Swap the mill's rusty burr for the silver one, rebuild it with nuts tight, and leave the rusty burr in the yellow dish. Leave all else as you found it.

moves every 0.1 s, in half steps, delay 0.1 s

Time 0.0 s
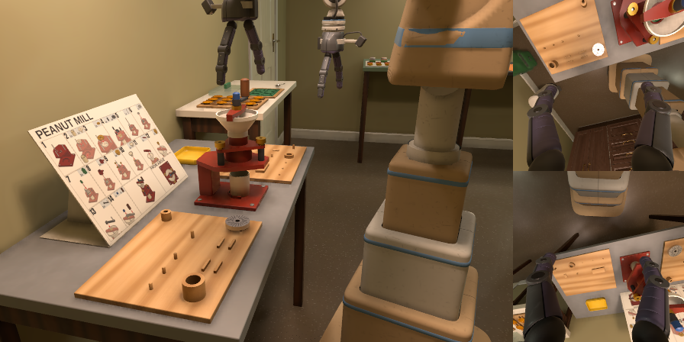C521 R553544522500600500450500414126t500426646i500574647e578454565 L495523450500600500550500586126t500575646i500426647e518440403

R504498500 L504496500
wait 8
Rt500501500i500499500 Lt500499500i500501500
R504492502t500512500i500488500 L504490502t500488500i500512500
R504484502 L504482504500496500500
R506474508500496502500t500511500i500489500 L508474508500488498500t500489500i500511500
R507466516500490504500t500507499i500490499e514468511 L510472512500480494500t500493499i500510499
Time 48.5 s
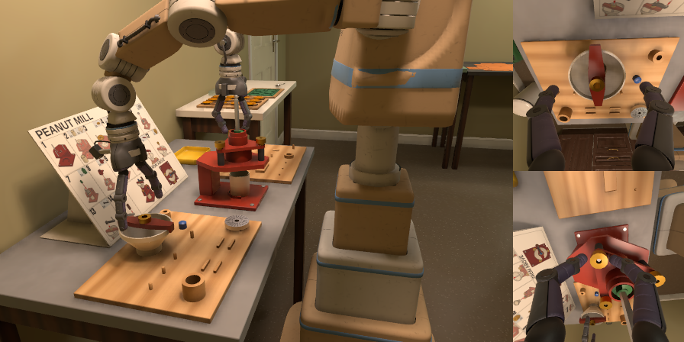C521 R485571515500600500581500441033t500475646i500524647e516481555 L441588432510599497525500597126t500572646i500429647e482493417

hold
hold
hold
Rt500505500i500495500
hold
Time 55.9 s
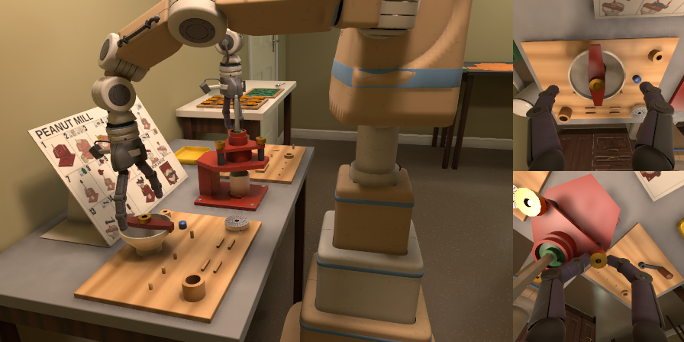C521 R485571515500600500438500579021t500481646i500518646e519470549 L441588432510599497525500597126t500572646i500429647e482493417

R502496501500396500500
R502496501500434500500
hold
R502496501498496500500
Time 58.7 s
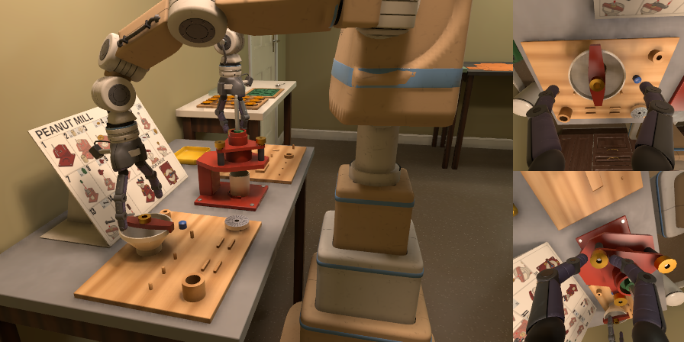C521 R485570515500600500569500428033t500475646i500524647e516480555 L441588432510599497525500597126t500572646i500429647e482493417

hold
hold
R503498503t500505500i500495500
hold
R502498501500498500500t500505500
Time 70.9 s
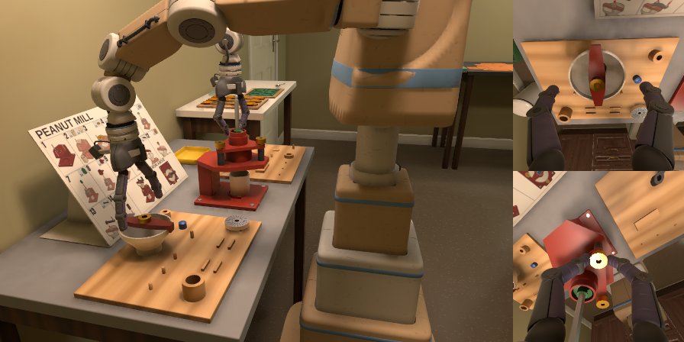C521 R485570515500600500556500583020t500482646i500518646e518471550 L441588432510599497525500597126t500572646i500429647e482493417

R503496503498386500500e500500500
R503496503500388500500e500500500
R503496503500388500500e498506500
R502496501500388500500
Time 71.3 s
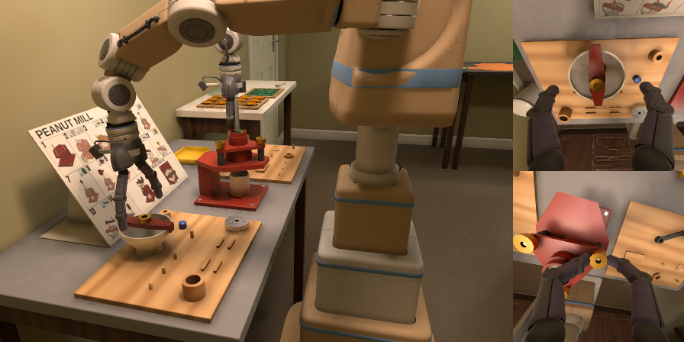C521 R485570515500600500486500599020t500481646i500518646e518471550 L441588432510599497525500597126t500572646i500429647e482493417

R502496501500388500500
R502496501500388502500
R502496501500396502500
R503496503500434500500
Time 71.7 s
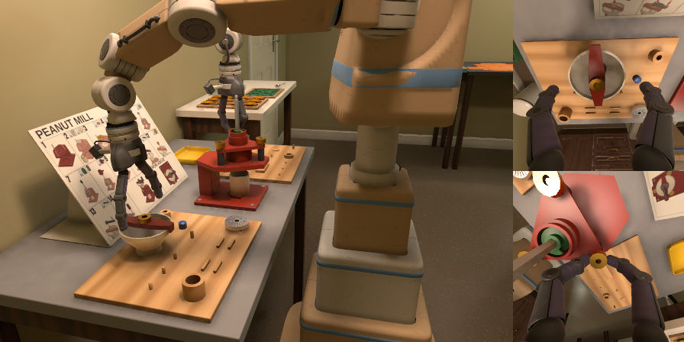C521 R485570515500600500418500557020t500481646i500518646e520467547 L441588432510599497525500597126t500572646i500429647e482493417

R503496503500476500500
hold
hold
R502496501500502500500t500508497i500490497
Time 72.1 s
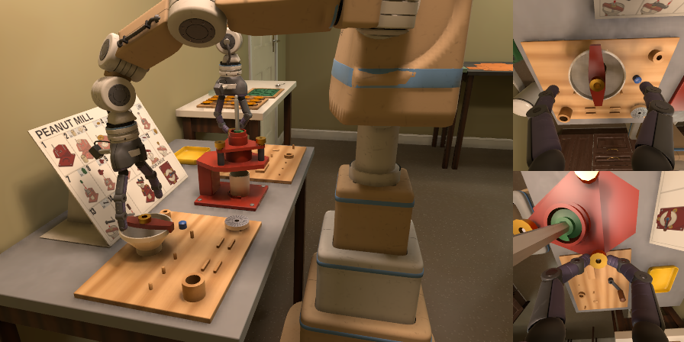C521 R485570515500600500408500539020t500481646i500518646e520466547 L441588432510599497525500597126t500572646i500429647e482493417

R502496501500508500500t500499500i500499500
R502496501500526500500t500498500i500502500
R502496501498550500500t500496500i500504500
R504496501498578500500t500497500i500504500
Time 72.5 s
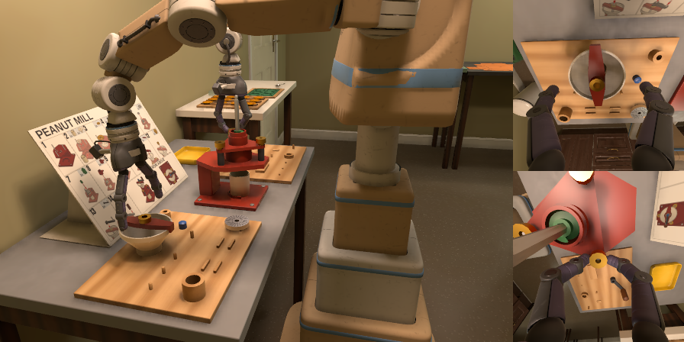C521 R485570515500600500414500551025t500479646i500520646e520467548 L441588432510599497525500597126t500572646i500429647e482493417

R505498503500600500500
R504498501500610500500t500498500
R502498501500612500500i500501500
R502498501500612500500i500501500
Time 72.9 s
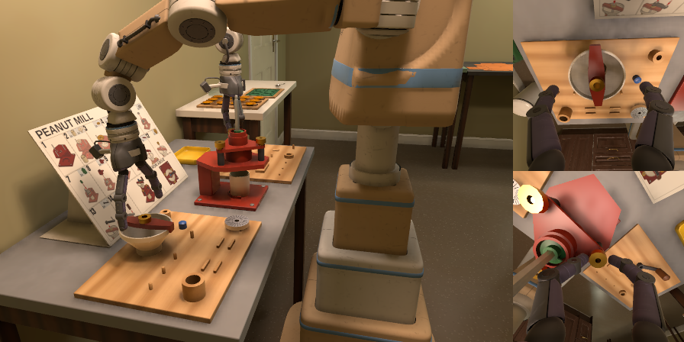C521 R485570516500600500471500596031t500476646i500523646e518472551 L441588432510599497525500597126t500572646i500429647e482493417

R504498501500612500500
R504498501500612500500i500501500
R502498501500610500500
R502498501500612500500
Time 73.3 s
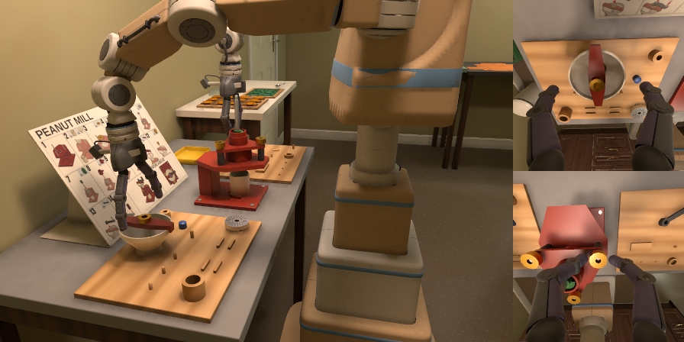C521 R485570515500600500551500586032t500475646i500524647e517477554 L441588432510599497525500597126t500572646i500429647e482493417

R504498501500614500500
R504498501500612500500e498512499
R504498501500614500500e500498492
R502496501500614500500e501496494
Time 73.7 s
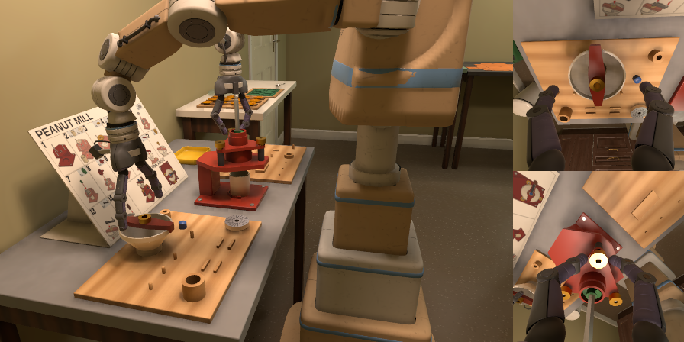C521 R485570515500600500598500520033t500475646i500524647e516480555 L441588432510599497525500597126t500572646i500429647e482493417

R504498501500612500500
R502498501500610500500e499504496
R503498503500606500500e501496494
R502496501500564500500
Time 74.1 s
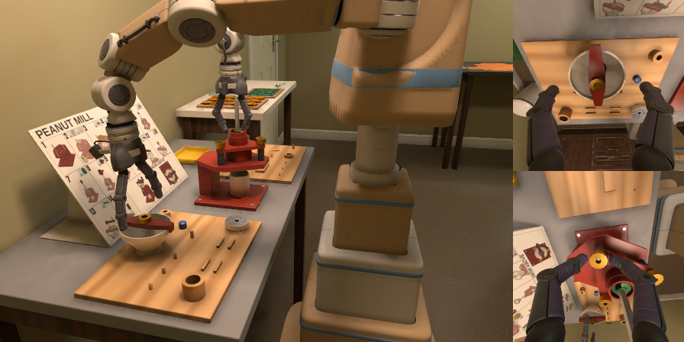C521 R485570516500600500581500441033t500475646i500524647e516480555 L441588432510599497525500597126t500572646i500429647e482493417

R504498501500524500500
R504498501
hold
Rt500506500i500495500
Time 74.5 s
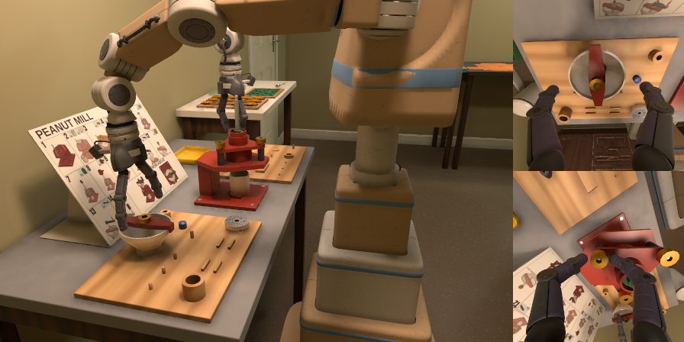C521 R485570515500600500567500426033t500475646i500524647e516480555 L441588432510599497525500597126t500572646i500429647e482493417

R504498501500498500500
Ri500495500
R502498501500498500500t500501500i500499500
R502496501500494500500t500506498i500492498
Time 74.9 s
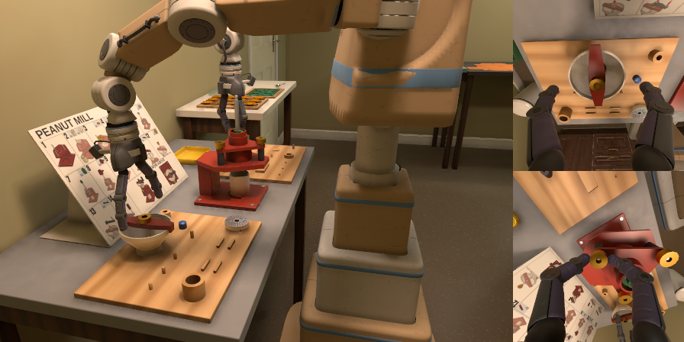C521 R485570515500600500568500427026t500479647i500521647e516480554 L441588432510599497525500597126t500572646i500429647e482493417

R502496501498474500500t500512495i500484494
R504498501498450500500t500515494i500478491
R504498501500422500500
R504496501500400500500t500515495
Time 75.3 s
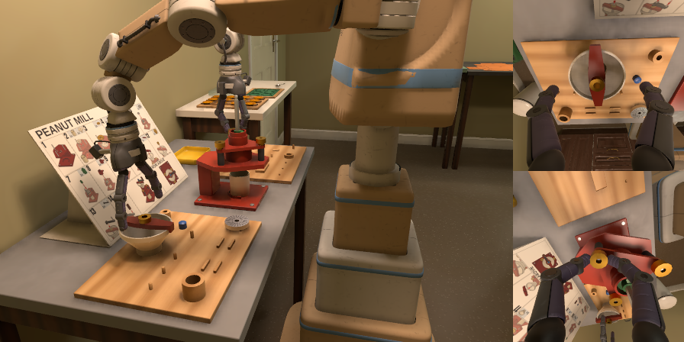C521 R485570516500600500590500456022t500481646i500519646e517478554 L441588432510599497525500597126t500572646i500429647e482493417

R502496501500392500500e505476486
R502496501500388500500
R504496501500388500500
R504496501500388500500
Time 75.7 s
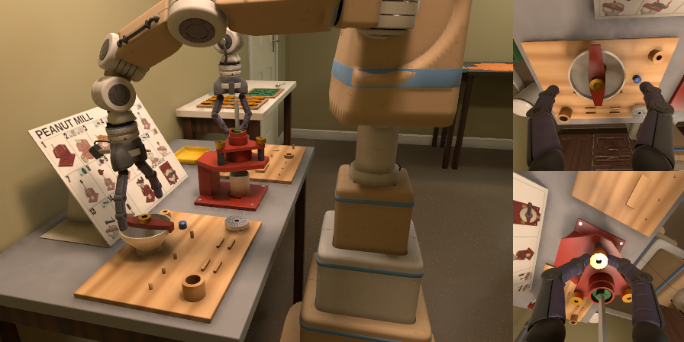C521 R485570515500600500594500535021t500481646i500519646e518473551 L441588432510599497525500597126t500572646i500429647e482493417

R504496501498388500500e504486491
R504496501498386500500e500500500
R505496503500388500500e498506500
R505496503500388502500
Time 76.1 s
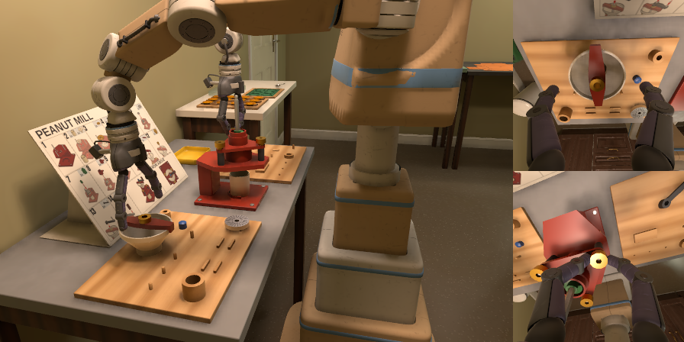C521 R485570515500600500537500593021t500481646i500519646e518471551 L441588432510599497525500597126t500572646i500429647e482493417

R505496503500388502500e501498496
R503496503500386500500e498508499
R503496503500388500500
R503496503500390500500e501498494
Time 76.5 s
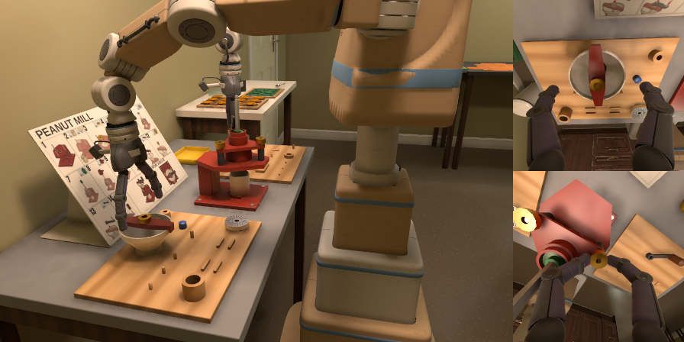C521 R485570515500600500457500590021t500481646i500519646e519470550 L441588432510599497525500597126t500572646i500429647e482493417

R503496503500386500500
R503496503500396500500
R503496503500434502500
R503496503500474502500
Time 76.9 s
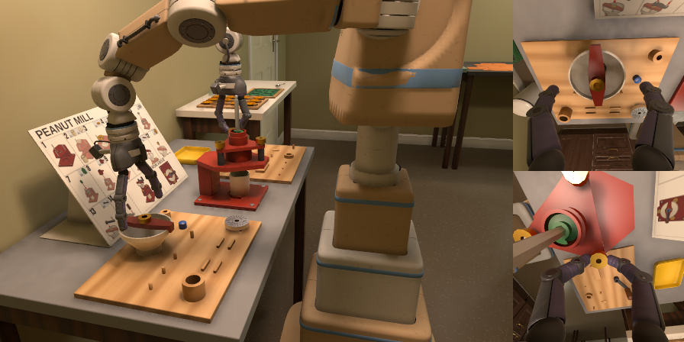C521 R485570515500600500409500541021t500481646i500519646e520468548 L441588432510599497525500597126t500572646i500429647e482493417

R503496503500496500500
hold
hold
R502496501500504500500t500511496i500485495
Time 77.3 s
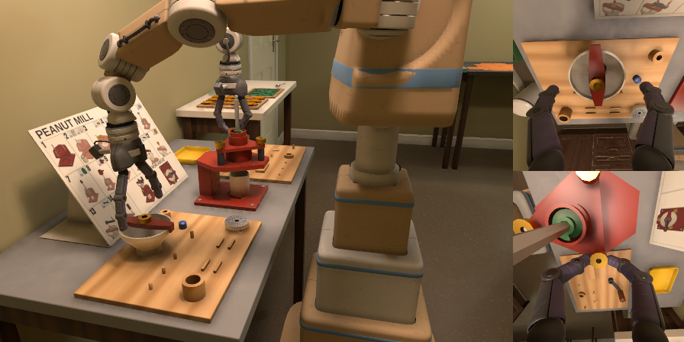C521 R485570515500600500408500539021t500481646i500519646e520467548 L441588432510599497525500597126t500572646i500429647e482493417

R502496501500508500500t500504499i500495499
R503496503500526502500t500499500i500501500
R503498503500550502500t500497500i500503500
R502498501500578500500t500496500i500504500
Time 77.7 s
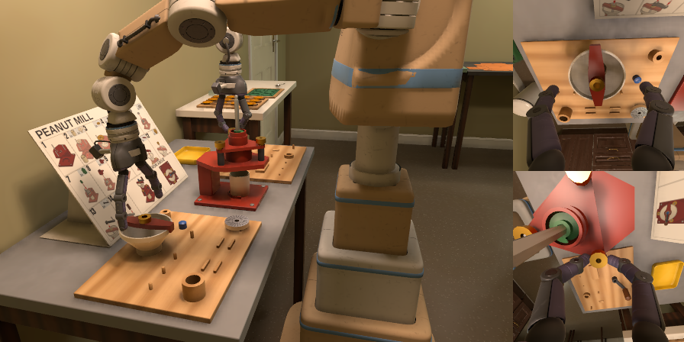C521 R485570516500600500417500556026t500479647i500521647e519468549 L441588432510599497525500597126t500572646i500429647e482493417

R502498501500602500500
R502498501500612500500i500501500
R502498501500610500500t500498500i500501500
R504496501500612500500
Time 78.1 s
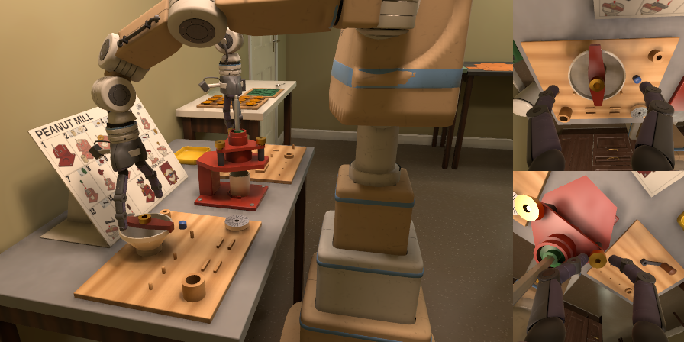C521 R485570516500600500480500598031t500476647i500523647e518473552 L441588432510599497525500597126t500572646i500429647e482493417

R504498501500614500500
R504498501500612500500
R502498501500614500500
R502498501500612500500e497518503
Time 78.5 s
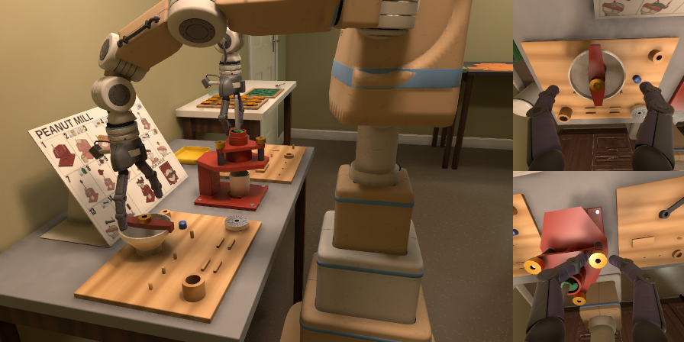C521 R485570516500600500561500579033t500475647i500524647e517479555 L441588432510599497525500597126t500572646i500429647e482493417

R504498501500610500500e498512499
R504496501500610500500e499504496
R504498501500606500500e501496494
R502498501500580500500
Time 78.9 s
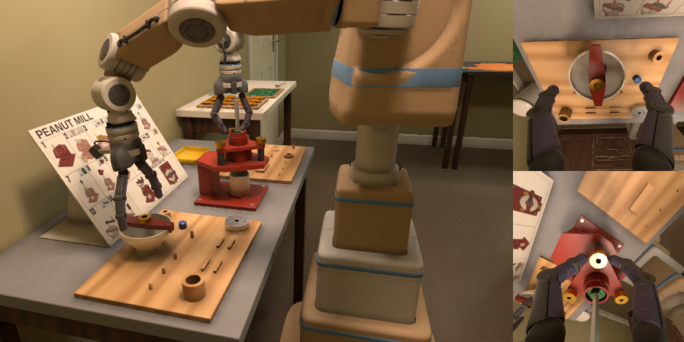C521 R485570516500600500599500510033t500475647i500524647e517479555 L441588432510599497525500597126t500572646i500429647e482493417

R502496501500552500500
R504498501500528500500
R504498501
hold
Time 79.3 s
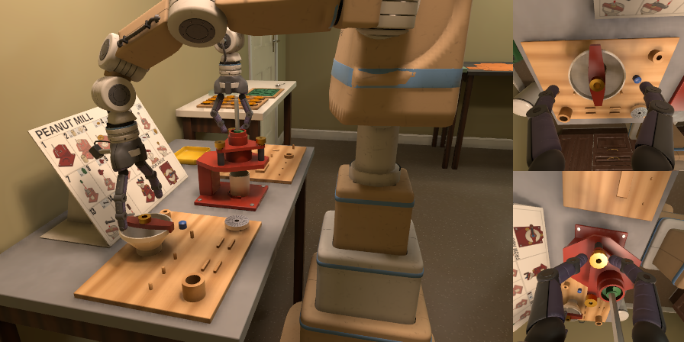C521 R485570515500600500599500485033t500475647i500524647e516480555 L441588432510599497525500597126t500572646i500429647e482493417

hold
Rt500506500i500495500
R502498501500498500500
Rt500506499i500495500
R502498501500494500500t500506500i500495500
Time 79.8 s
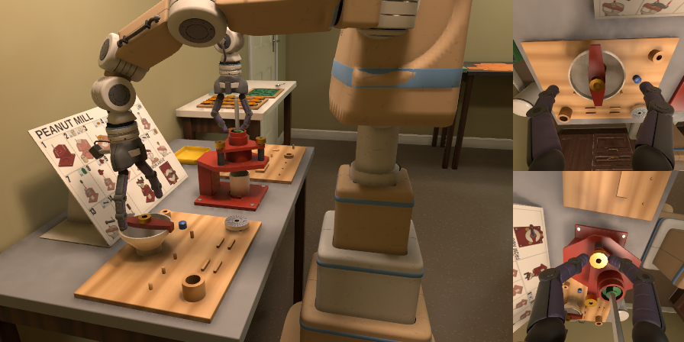C521 R485570515500600500599500486024t500480647i500521647e516480555 L441588432510599497525500597126t500572646i500429647e482493417

R502496501500474500500t500504499i500496499
R504496501500450500500t500508497i500488496
R504498501500424500500t500513494i500480491
R502498501500402502500t500515494i500478491
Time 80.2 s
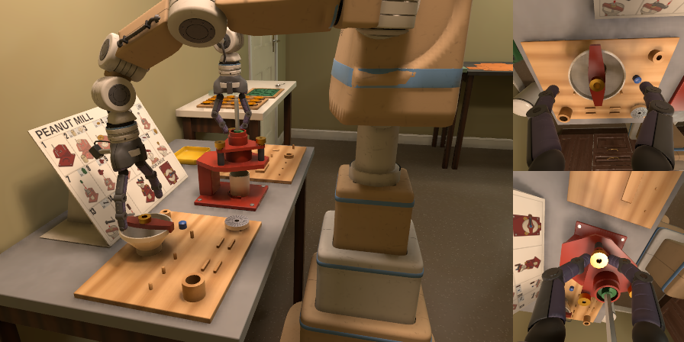C521 R485570515500600500599500512022t500481646i500520647e517478554 L441588432510599497525500597126t500572646i500429647e482493417

R504496501500388502500t500515494e505474488
R503496503500388500500
R503496503500386500500
R503496503500388500500
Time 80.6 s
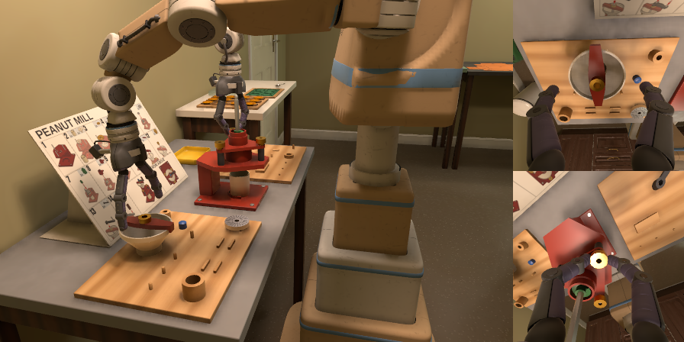C521 R485570515500600500559500581021t500482646i500519646e518473551 L441588432510599497525500597126t500572646i500429647e482493417

R503496503500388500500
R503496503500388500500e501496496
R503496503500388500500e498506500
R503496503498386500500
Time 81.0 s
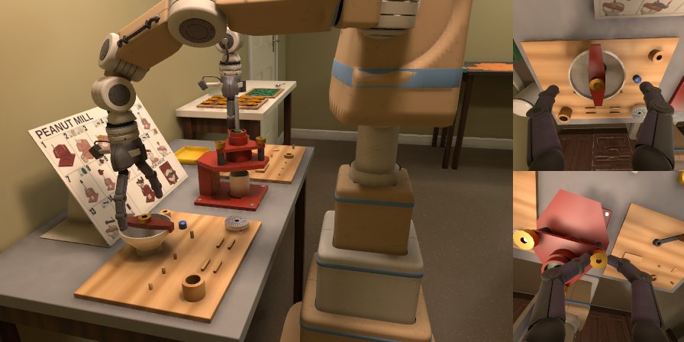C521 R485570515500600500480500598021t500482646i500519646e519471550 L441588432510599497525500597126t500572646i500429647e482493417

R502496501500388500500e504490491
R502496501500392500500
R502496501500416500500
R502496501500446500500
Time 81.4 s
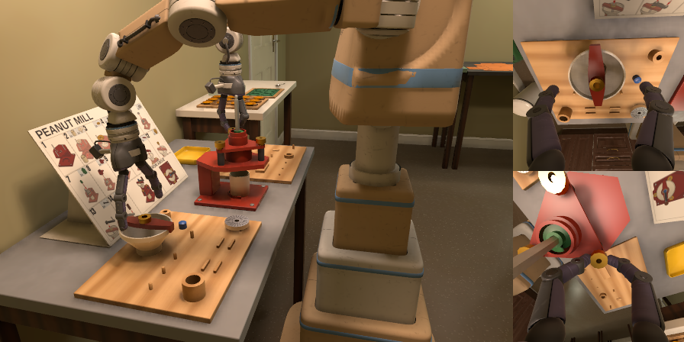C521 R485570515500600500413500550020t500482646i500519646e520468548 L441588432510599497525500597126t500572646i500429647e482493417

R502494501500474500500
R502492501
hold
hold
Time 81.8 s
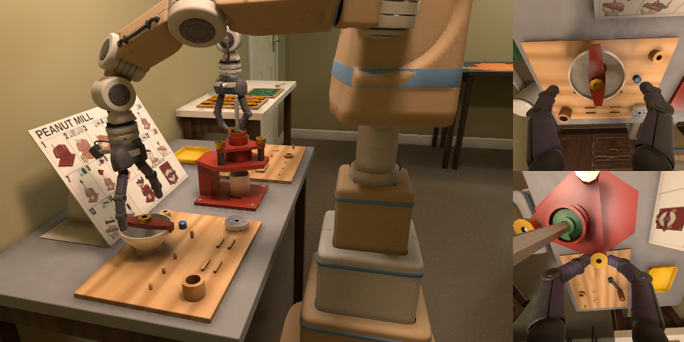C521 R485569515500600500408500539020t500482646i500519646e520467548 L441588432510599497525500597126t500572646i500429647e482493417

hold
R502486501
R502476501
R502470501
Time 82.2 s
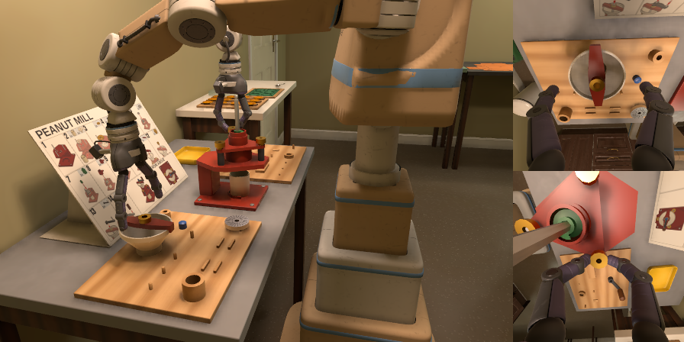C521 R485567515500600500408500539020t500482646i500519646e521465548 L441588432510599497525500597126t500572646i500429647e482493417

R505474503
R503482503
Rt500513495i500480492
hold
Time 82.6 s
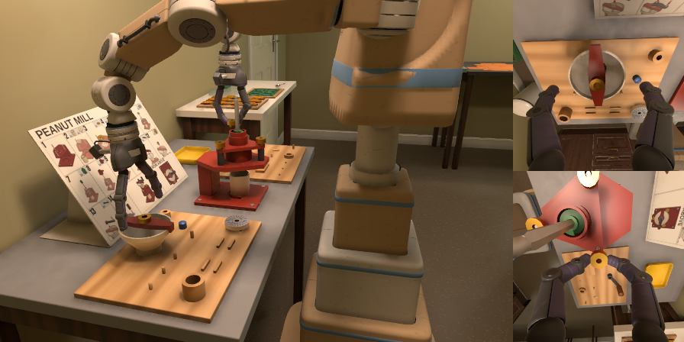C521 R485563516500600500408500539020t500482646i500519646e522463548 L441588432510599497525500597126t500572646i500429647e482493417

R504498501
R504496501 Lt500494500i500505500
R505486503 L506488501t500487500i500511500
R504478509500504500500 L507478504500502500500i500511500
R509486527500510500500 L514466515500510500500t500491500i500510499
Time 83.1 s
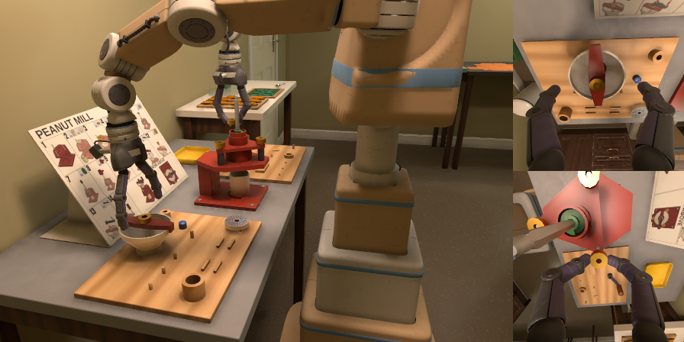C521 R485562516500600500408500540021t500482646i500519646e522461549 L441587432510599497525500597111t500564646i500436647e482492416

R512500549498518500500 L521460526500518502500t500495500i500510499
R516520572498526500500 L527464537502524501500t500495500i500511500
R519534588500532500500 L531470542502528501500t500495500i500512500
R521540596500536500500 L533474543500530502500t500494500i500513500
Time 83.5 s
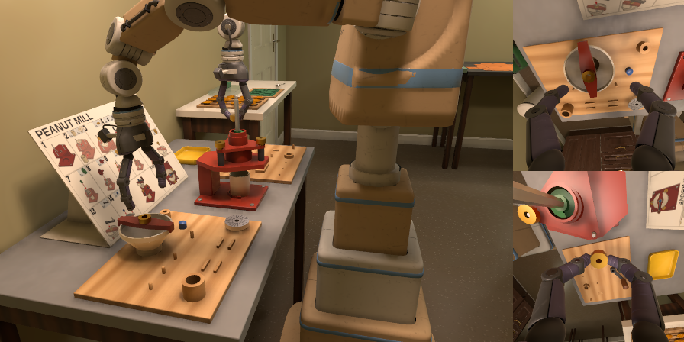C521 R487564527500600499415500553021t500482646i500519646e523462562 L445580438509600497539500592090t500555646i500448647e482485415

R522542598500536500500 L533476543500532502500t500493500i500512500
R521540596500536500500e509536578 L533476541502530500500t500492500i500512500
R522540598500536500500e515546585 L531476542502530501500t500492500i500512500
R522542598502536500500e521554585 L531476544502530501500t500492500i500512500
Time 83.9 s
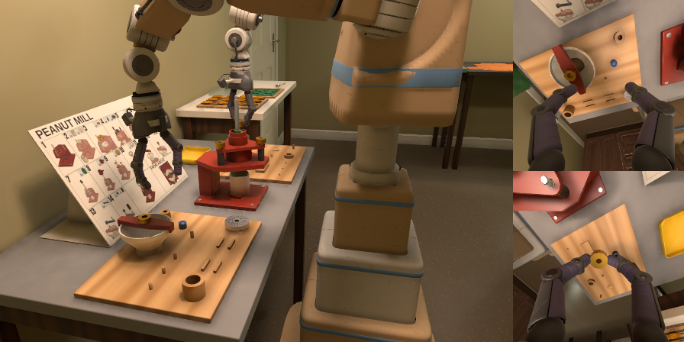C521 R491573548500600499433501574021t500482646i500519646e525469580 L451575447507600496559500581068t500547646i500462647e483480416

R522542598502536501500e525552576 L531476544502532501500t500492500i500505500
R521540596502536501500e530552571 L531476542502532501500t500490500i500505500
R521540596500536500500e534544564 L531476542502530501500t500488500
R521542594500536500500e534542554 L531476542502530500500t500497500i500506499
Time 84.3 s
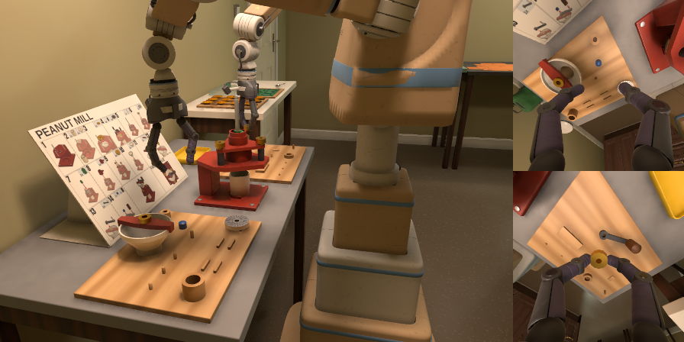C521 R495583569500600500455500589021t500482646i500519646e532480596 L457571457504600496576500565049t500537646i500471647e484475420

R520540592500534502500e537548549 L528476540502530500500t500487497i500523493
R520542592502534501500e536546545 L528476540502530501500t500495499i500506499
R519544584502532500500 L530476540502530501500t500482495i500520493
R514552556500522500500 L530478540502530501500t500502501i500488503
